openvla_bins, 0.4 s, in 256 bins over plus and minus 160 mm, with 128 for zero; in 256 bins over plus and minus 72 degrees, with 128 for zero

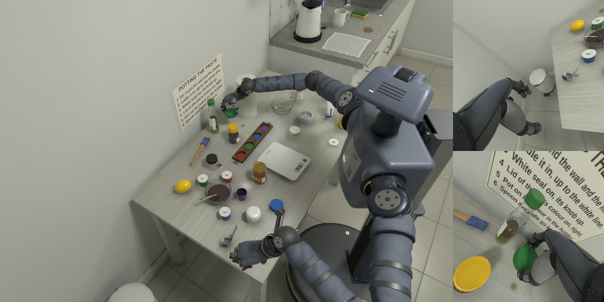R 22 -207 1680, 7 67 74, -83 -37 42, 49, tips 15 14 125, 25 78 125, 7 79 125, -10 41 57, -22 40 52. L 79 357 1036, 8 67 73, 99 5 -15, 66, tips 15 -6 125, 24 -88 126, 7 -87 125, -10 -40 66, -21 -40 59. Base. Camera 1957, -7 -68 -73

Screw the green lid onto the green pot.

137 138 63 128 125 125 92 128 128 128 128 128 128 128 128 128 128 129 127 127 129 127 128 128 128 128 128 128 176 128 128 128 128 128 128 128 128 128 128 128 128 128 128 128 128 128 128
